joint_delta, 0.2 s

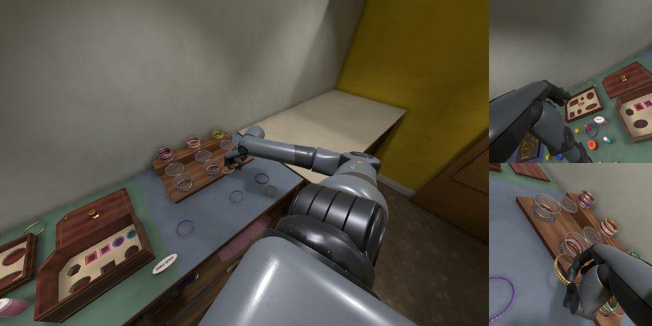R joints -18 69 6 109 67 -52 1, 467 -492 67, -9 -2 -100, 98 16 -9, 0, tips 17 37 107, 24 51 109, 6 45 64, -13 42 57. L joints 104 100 -86 108 -86 66 -148, 536 273 383, 0 0 -100, -100 0 0, 96, tips 17 13 122, 29 -106 123, 6 -107 125, -18 -107 121. Torso joints 656. Base. Head -54 43. Camera 98 -67 630, 43 -59 -68, -81 -59 0

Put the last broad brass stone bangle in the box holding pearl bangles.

R601514433488436432647501t501504498i500496497m500500500r500499500 B500500500
